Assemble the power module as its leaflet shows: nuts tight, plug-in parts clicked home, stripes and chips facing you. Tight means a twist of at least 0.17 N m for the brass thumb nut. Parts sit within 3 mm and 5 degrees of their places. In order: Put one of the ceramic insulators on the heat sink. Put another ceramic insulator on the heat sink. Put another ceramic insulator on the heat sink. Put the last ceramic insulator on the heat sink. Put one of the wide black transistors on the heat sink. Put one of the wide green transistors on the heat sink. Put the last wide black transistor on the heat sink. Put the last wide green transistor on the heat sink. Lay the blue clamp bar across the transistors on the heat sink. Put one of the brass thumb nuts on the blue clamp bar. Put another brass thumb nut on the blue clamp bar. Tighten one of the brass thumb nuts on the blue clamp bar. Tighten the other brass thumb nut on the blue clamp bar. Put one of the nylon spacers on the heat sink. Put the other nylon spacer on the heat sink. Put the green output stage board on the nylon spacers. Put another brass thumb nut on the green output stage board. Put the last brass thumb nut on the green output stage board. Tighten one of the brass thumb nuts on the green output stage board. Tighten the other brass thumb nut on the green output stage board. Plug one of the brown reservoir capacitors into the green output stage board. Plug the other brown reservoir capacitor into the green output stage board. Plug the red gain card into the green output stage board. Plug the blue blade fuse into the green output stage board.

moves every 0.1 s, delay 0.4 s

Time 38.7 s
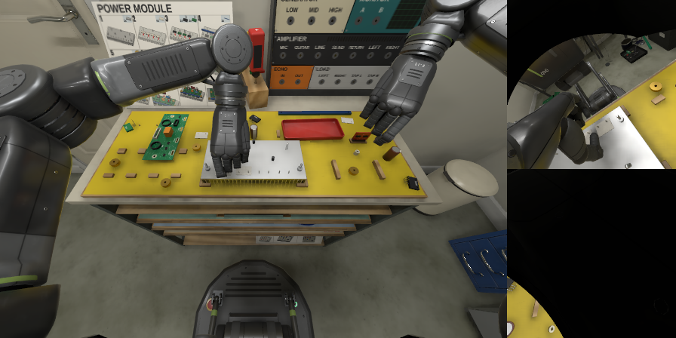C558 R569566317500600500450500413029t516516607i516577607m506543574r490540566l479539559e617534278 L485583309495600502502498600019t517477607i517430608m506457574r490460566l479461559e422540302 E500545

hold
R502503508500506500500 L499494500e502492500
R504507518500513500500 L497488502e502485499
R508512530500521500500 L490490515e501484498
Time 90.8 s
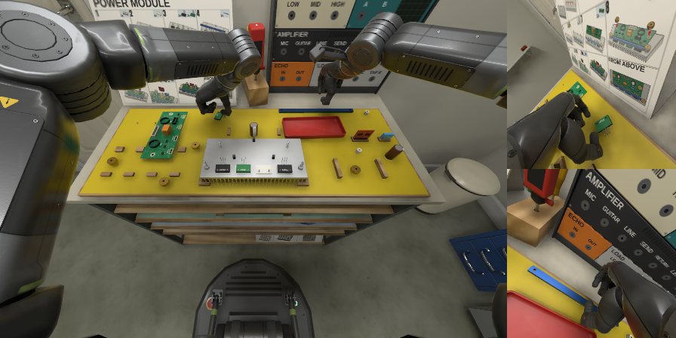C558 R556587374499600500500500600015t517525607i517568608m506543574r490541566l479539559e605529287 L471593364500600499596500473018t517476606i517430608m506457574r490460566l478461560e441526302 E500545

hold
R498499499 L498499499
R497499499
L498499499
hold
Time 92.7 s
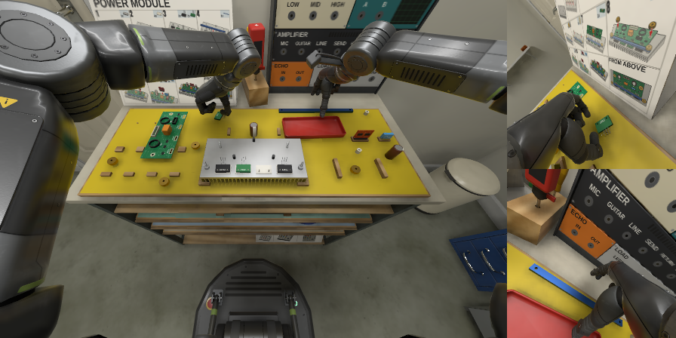C558 R556589374500600500500500600096t515488623i524604625m506604625r490541566l479539559e605530287 L470593364500600499596500473018t517476606i517430608m506457574r490460566l478461560e440526302 E500545

L499514499
L499514499
L499510499501500500500
L499507498
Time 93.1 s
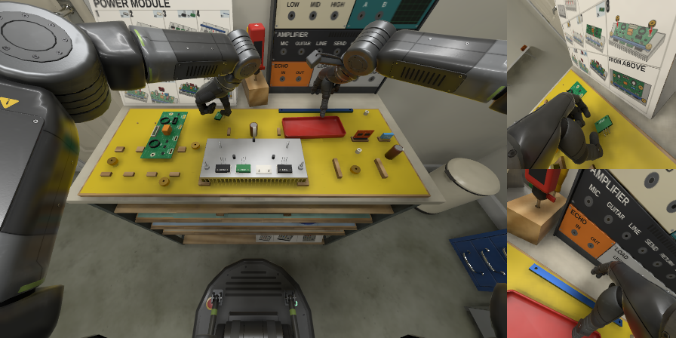C558 R556589374500600500500500600096t515488623i524606624m506606625r490541566l479539559e605530288 L470594364500600499596500473018t517476606i517430608m506457574r490460566l478461560e440527303 E500545

L499503499
L499501499
hold
hold
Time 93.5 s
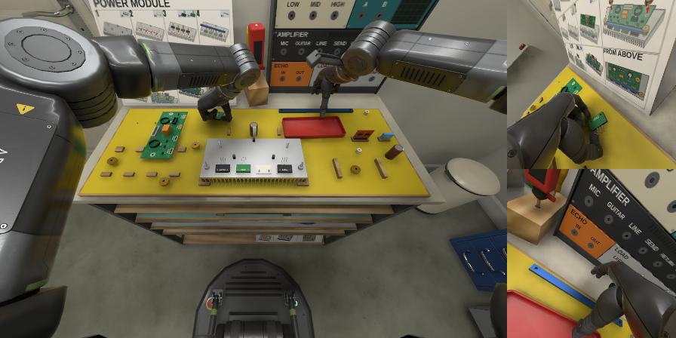C558 R556589374500600500500500600096t515488623i524606624m506606625r490541566l479539559e605530287 L470600364500600500596500473018t517476606i517430608m506457574r490460566l478461560e441530303 E500545

Rt500505501i500490501m500494500 Lt500496500i500504501
Rt500511501i500485501m500489500
Rt500513501i500486501m500488500 Li501505501
Rt500513500i500488500m500488500 Lt501497500i501505500
Rt500512500i500488500m500488500 Li501505500
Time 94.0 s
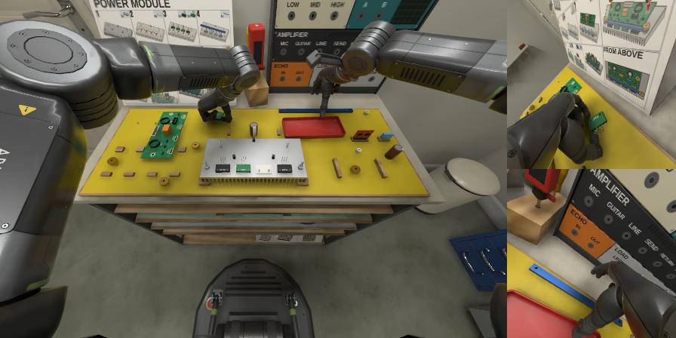C558 R556589374500600500500500600096t515488623i524605624m506606625r490541566l479539559e605530288 L470600364500600500596500473017t517476606i517430607m506457574r490460566l478461560e440530304 E500545

Rt500513500i500488500m500488500 Li500505500
Rt500513500i500488500m500488500 Lt500498500i500505500
Rt500511500i500488500m500488500 Lt500501500i499500500
Rt500510500i500489500m500488500 Lt500499499i500502499l501500499
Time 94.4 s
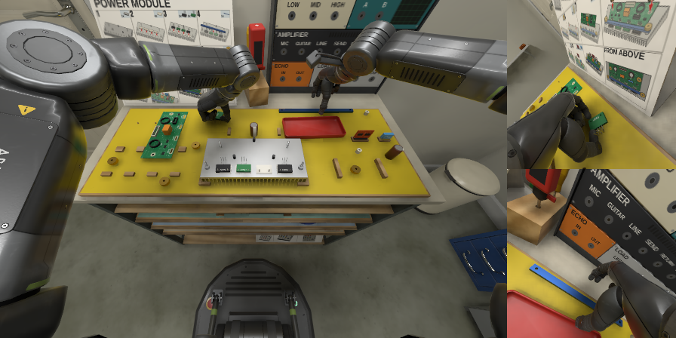C558 R556589374500600500500500600070t515504624i524586625m506591625r490541566l479539559e605530288 L470600364500600500596500473011t517471606i518435607m506457574r490460566l478461560e441530304 E500545

Rt500509500i500495500m500488500 Lt501497498i501504498m500500497r500500497l501500497
Rt500508500i500496500m500495500 Lt500496498i501505498
Rt500503500m500496500 Lm500500497r500500497l501500497
Rt500499500i500499500m500499500 Lt500495498i501506498m500500497r500500497l501500497
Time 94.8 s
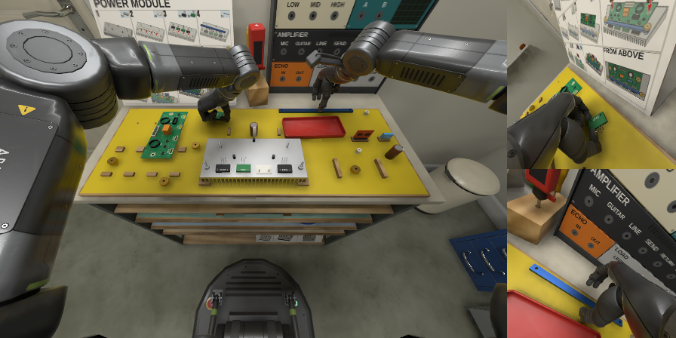C558 R556589374500600500500500600040t515518624i524571625m506576625r490541566l479539559e605530288 L470600364500600500596500473009t517471606i518437607m506457574r490460566l478461560e441530304 E500545

Rt500504499i500497499m500496499r500500499 Lm500500497
Rt500502500i500500499m500499500r500499500 L500498499i501507498m500500497r500500497l500500498
Rt500504500i500499500m500499500 L500494499m500500497r500500497l500500498
Rt500506499i499498500m500498500r500500498l500501498 L501488498500502500500
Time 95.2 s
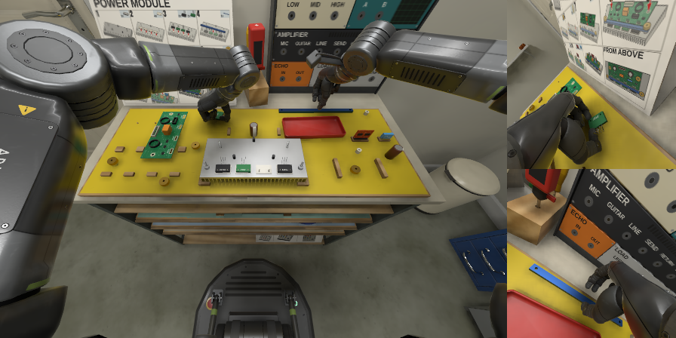C558 R556589374500600500500500600025t515526625i524566626m506567625r490541566l479539559e605530288 L470600364500600500596500473008t518469606i518437607m506457571r490460563l479461556e440531304 E500545

Rt499500500i500501501m500501500r500501500l500500501 L501482496500504500500m500500497r500499498l500499498
Rt500498500r500500501l500500501 L503480493500513500500
Rr500500501 L507481488500526500500e481479492
L511485483500536499500m500499498r499499499l500499499e473477489
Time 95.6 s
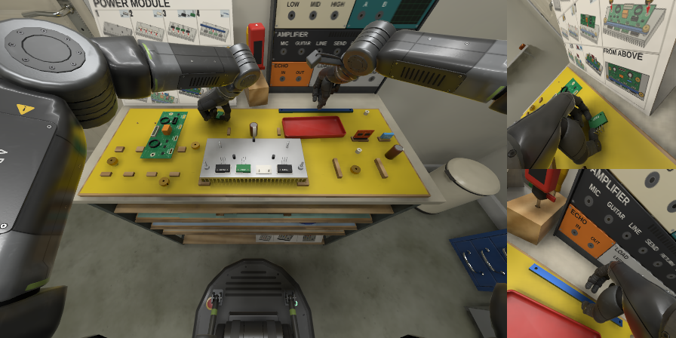C558 R556589374500600500500500600022t515528624i524565625m506565625r490540566l479539559e605530288 L470600364500600500596500473008t518469606i518437608m507457567r490460559l479461554e440530303 E500545

L512490481500540499500e471482489
L513494481500541500500
L513495481500541500500r500499499l500499500
L512495481500541500500
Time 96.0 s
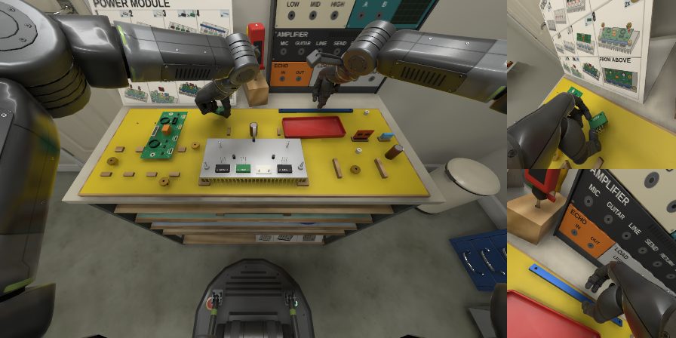C558 R556589374500600500500500600023t515528624i524566626m506566625r490540566l479539560e605530287 L473592361499600500586501448008t518469606i518437608m507456564r490459558l479460552e436524301 E500545

L512495481500541499500e469499488
L512495481499541499500e472500488
Re498497501 L512495481499541500500e473504490
L513495481500541500500e475506490
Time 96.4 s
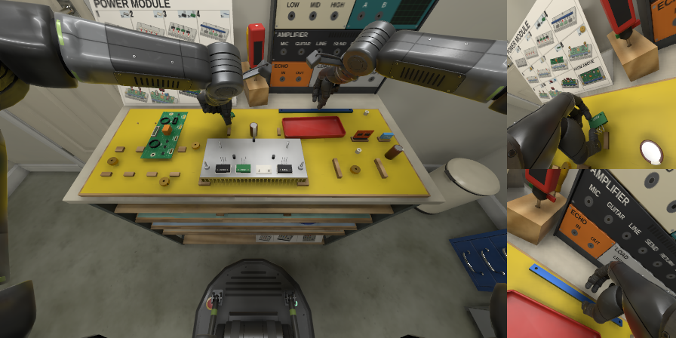C558 R556589374500600500500500600023t515528624i524566626m506566625r490540566l479539560e605530288 L479590353499600500541500409008t518469606i518437608m507456563r490458557l478459551e423518296 E500545

L513495482500541499500e477509491
L512496482500541499500e482509493
L512497482499541499500
L513494482500541499500
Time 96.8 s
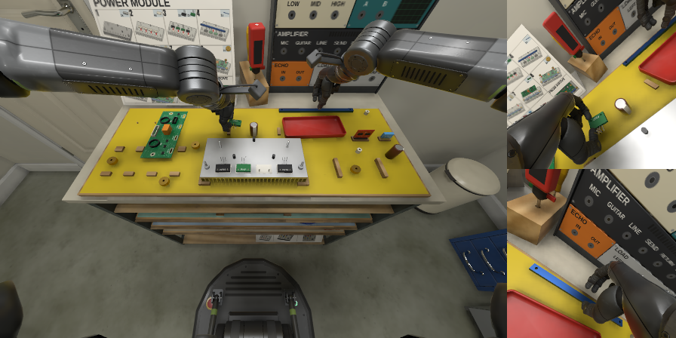C558 R556589374500600500500500600023t515528624i524566626m506566625r490540566l479539560e605529288 L484588346499600500483500401008t518469606i518437608m507456563r490458556l478458551e411518291 E500545

L513496481499541500500
L513496482499541500500
L513496482499541500500
L513496481500542499500
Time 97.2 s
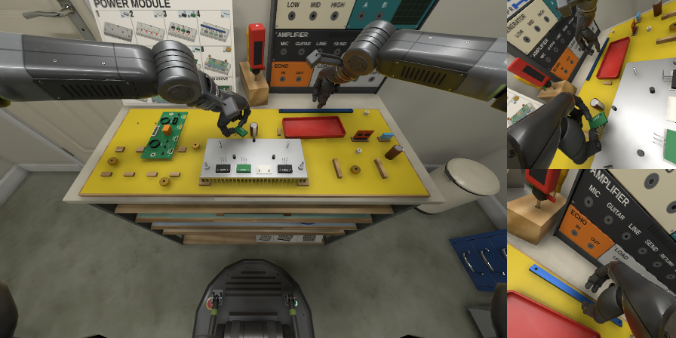C558 R556589374500600500500500600023t515528624i524566626m506566625r490540566l479539560e605529288 L490586338499600500430500428008t518469606i518437608m507456563r490458556l478458551e403521288 E500545

L513496481500542499500e517521515
L513496481500542500500e524515516
L513495481500541500500e529513517
L513495481500541500500e532511516
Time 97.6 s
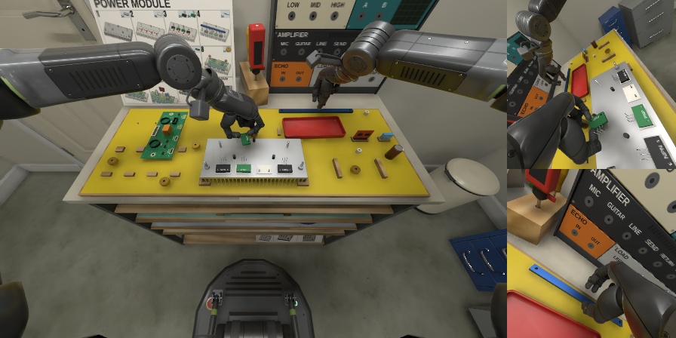C558 R556589374500600500500500600023t515528624i524566626m506566625r490540566l479539560e605529288 L495585331499600500402499480008t518469606i518437608m507456563r490458556l478458551e402530291 E500545

L513496481499541500500e537508516
L513495482500542500500e540504514
L513495482500541500500
L513496481500541500500
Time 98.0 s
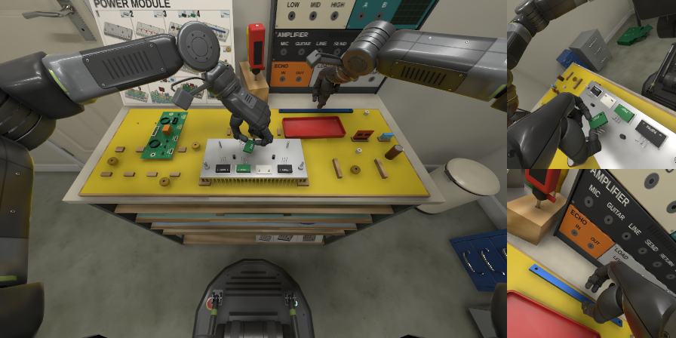C558 R556589374500600500500500600023t515528624i524566626m506566625r490540566l479539560e605529288 L501583323500600501408500538008t518469606i518437608m507456563r490458556l478458551e411537297 E500545

L513498481500541501500e545501508
L512503483500538501500e542501505
L510511485500532500500e534505503
L506517489500523500500
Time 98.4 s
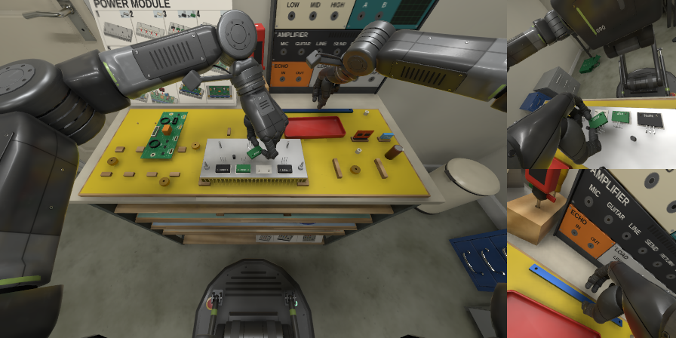C558 R556589374500600500500500600023t515528624i524566626m506566625r490540566l479539560e605529288 L506582316501600500446500584008t518469606i518437608m507456563r490458556l478458551e426540303 E500545

L501516494t499496498m500499500r500499499
L499510498
L499504499
hold
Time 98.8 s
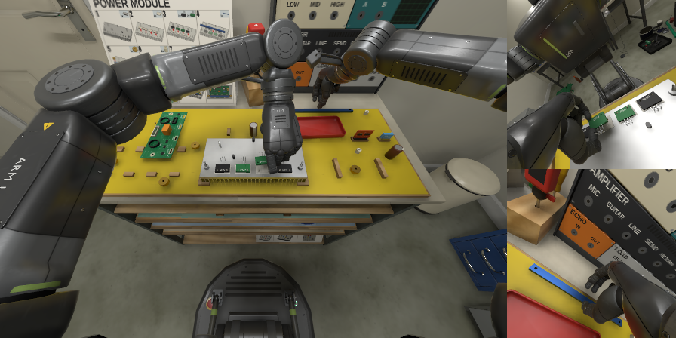C558 R556589374500600500500500600023t515528624i524566626m506566625r490540566l479539560e604529288 L511585309501600500495501600008t518469606i518437608m507456563r490458556l478458551e442541305 E500545

hold
hold
L500499500500499504500
L500500500500497507500
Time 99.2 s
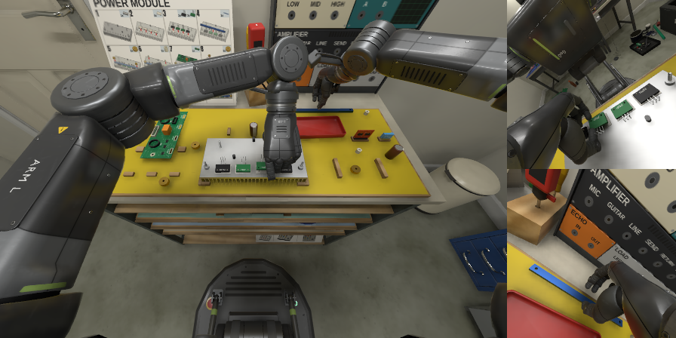C558 R556589374500600500500500600023t515528624i524566626m506566625r490540566l479539560e604529288 L512589308500600500500500600009t517469606i518437608m507455563r490457556l478458551e445543305 E500545

L500501499500497506500
L499501499
L499501499
L499501499
L499502499
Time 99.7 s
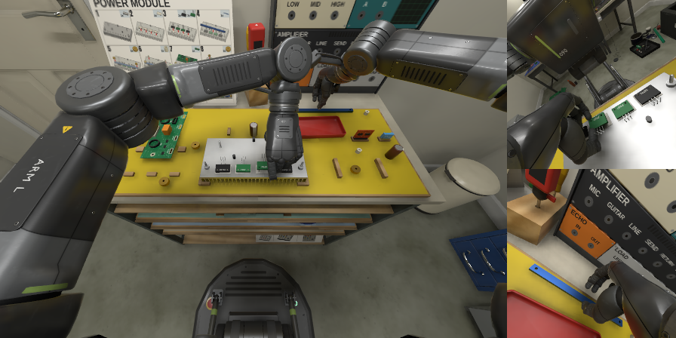C558 R556589374500600500500500600023t515528624i524566626m506566625r490540566l479539560e604529288 L512589309495600500498500600009t517469606i518437608m507455563r490457556l478458551e447543305 E500545

hold
L499500499
hold
hold
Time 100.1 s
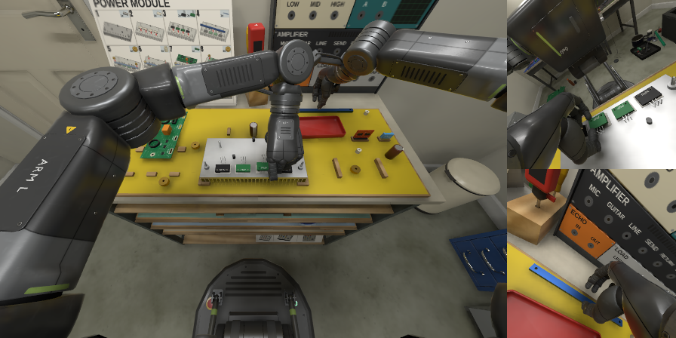C558 R556589374500600500500500600023t515528624i524566626m506566625r490540566l479539560e604529288 L512590309493600499496500600009t517469606i518437608m507455563r490457556l478458551e448543305 E500545

R499504499 L499501499
R500510499 L499503499
R500514499 L499504499
R500513499 L499502499
R499509499
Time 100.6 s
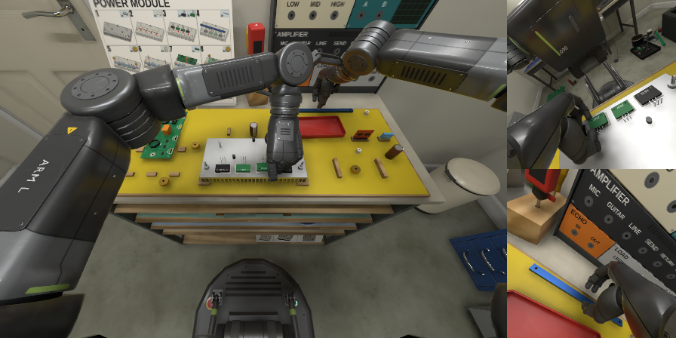C558 R556589374500600500500500600023t515528624i524566626m506566625r490540566l479539560e604529288 L512590309493600499496500600009t517469606i518437608m507455563r490457556l478458551e448544305 E500545

R499505499
hold
hold
R499500499
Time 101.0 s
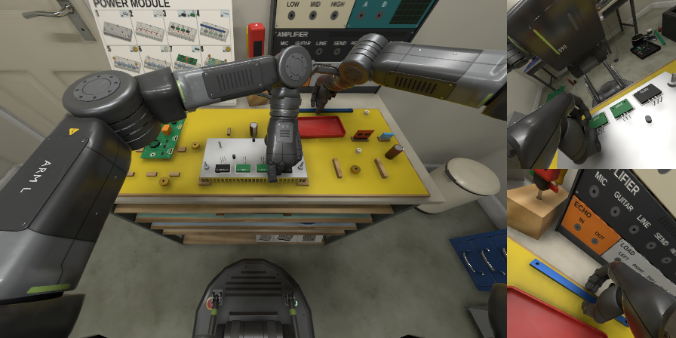C558 R556595374500600500500500600023t515528624i524566626m506566625r490540566l479539560e605531288 L512592309493600500496500600009t517469606i518437608m507455563r490457556l478458551e447544305 E500545

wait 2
Rt500505500i500494500m500495500
hold
Ri500494499m500495500
R499501498t500504500i500492499m500495500
Ri500493499m500495500
Rt500501500i500496500m501500500
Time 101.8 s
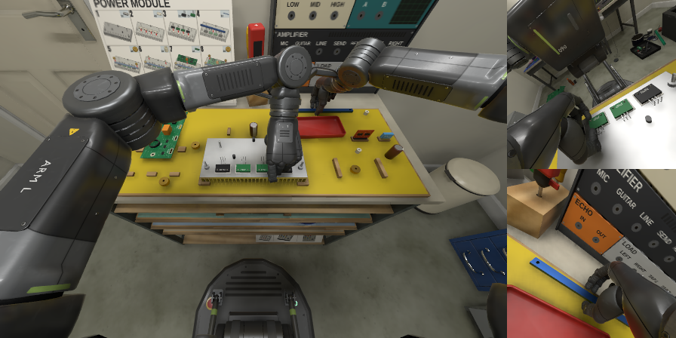C558 R556595375500600500500500600021t515529624i524565626m506565625r490540566l479539560e605532289 L512592309493600500496500600009t517469606i518437608m507455563r490457556l478458551e447545306 E500545

Rt500505498i499497498m500498498l500500499
Rt501512496i498494497m500495497r500500497l500500497
Rt501517494i498492496m499492496l501500497
Rt502515495r500500497
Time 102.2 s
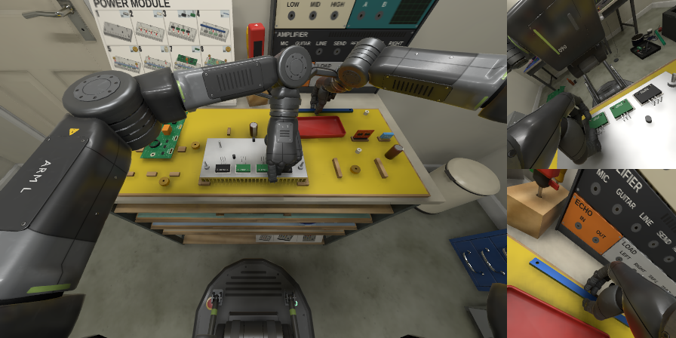C558 R556595375500600500500500600011t515533624i524559626m506559626r490540566l479539560e605532289 L512592309493600500496500600009t517469606i518437608m507455563r490457556l478458551e447545306 E500545

Ri498492497r500500497l501501497
R499498499m500493497
R499496499r500500497
R500494499r500500497l500500498 Li502507496
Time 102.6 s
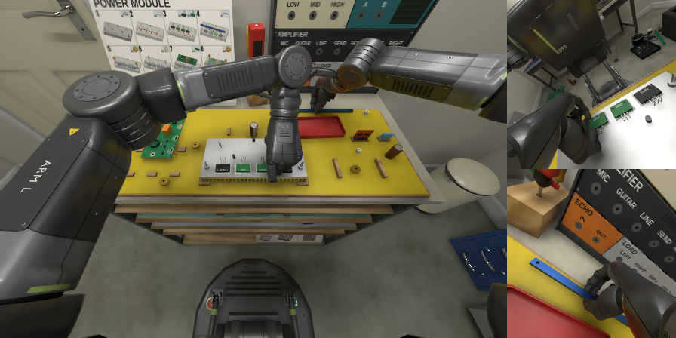C558 R556596374500600500500500600009t515535624i524559625m506559625r490540564l479539557e605532289 L512592309493600500496500600009t517469606i518437608m507455563r490457556l478458551e447545306 E500545

R500491499
R500491499t501510497i500495499m500496499r500501497l500500498
R499490499t501511496l500501498 L499500499
hold
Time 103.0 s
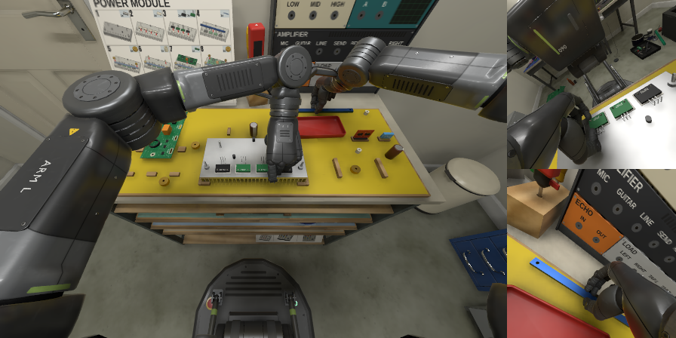C558 R556595374500600500500500600008t515535624i523558625m506558624r490540560l479540554e605532288 L512592309493600500496500600009t517469606i518437608m507455563r490457556l478458551e447544305 E500545

Ri499495498m499495498r499501499l500501499
Rl500501499
Rr500502499
R499496499
